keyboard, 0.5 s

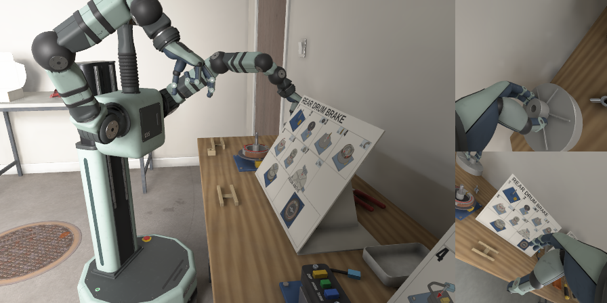R -86 113 758, -2 100 0, 99 2 -14, 75, tips 13 -5 104, 20 83 105, 5 83 105, -9 34 56. L 285 297 1205, 0 100 0, -100 0 -2, 29, tips 13 -16 105, 20 -58 106, 4 -56 105, -8 -35 47. Base. Camera 421, 0 33 94, 100 0 0

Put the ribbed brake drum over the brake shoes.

R> s1 x1 L> a68 r41 s86 i1 e1 x15
